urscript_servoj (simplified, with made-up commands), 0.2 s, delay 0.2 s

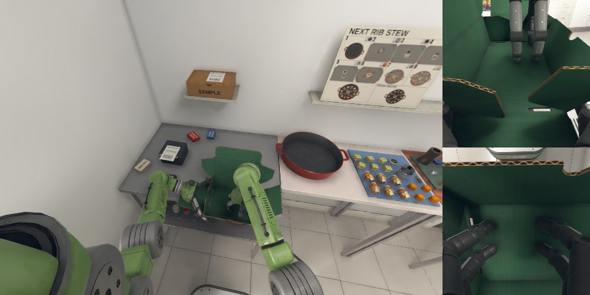R joints -26 -11 55 60 46 -129 -18, 457 -11 18, 2 1 -100, 0 100 1, 54, tips 18 -35 147, 18 35 147, -18 35 147, -18 -35 146. L joints 21 -1 48 26 109 -127 17, 477 116 20, 1 -93 -36, -100 1 -7, 126, tips 19 101 127, 18 -102 129, -18 -88 138, -18 87 139. Torso joints 785. Base. Camera 107 14 753, 68 12 -72, 18 -98 0
right: servoj([-0.4609, -0.1878, 0.9591, 1.0411, 0.8004, -2.2450, -0.3101])
right: rq_move(145)
right: set_thumb([0.018, -0.035, 0.147])
right: set_index([0.018, 0.035, 0.147])
right: set_middle([-0.018, 0.035, 0.147])
right: set_ring([-0.018, -0.035, 0.146])
left: servoj([0.3696, -0.0247, 0.8413, 0.4531, 1.8990, -2.2233, 0.2974])
left: rq_move(0)
left: set_thumb([0.019, 0.101, 0.127])
left: set_index([0.018, -0.102, 0.129])
left: set_middle([-0.018, -0.088, 0.138])
left: set_ring([-0.018, 0.087, 0.139])
set_torso([0.785])
set_base([0.000, 0.000, 0.0000])

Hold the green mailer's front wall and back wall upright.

right: servoj([-0.4567, -0.1699, 0.9200, 1.0214, 0.7883, -2.2112, -0.3319])
right: rq_move(127)
right: set_thumb([0.018, -0.036, 0.147])
right: set_index([0.018, 0.044, 0.148])
right: set_middle([-0.018, 0.036, 0.147])
right: set_ring([-0.018, -0.032, 0.148])
left: servoj([0.3756, 0.0739, 0.7826, 0.3602, 1.9682, -2.2654, 0.3334])
left: set_thumb([0.019, 0.098, 0.129])
left: set_index([0.018, -0.097, 0.132])
left: set_middle([-0.018, -0.079, 0.142])
left: set_ring([-0.018, 0.069, 0.147])
set_torso([0.783])
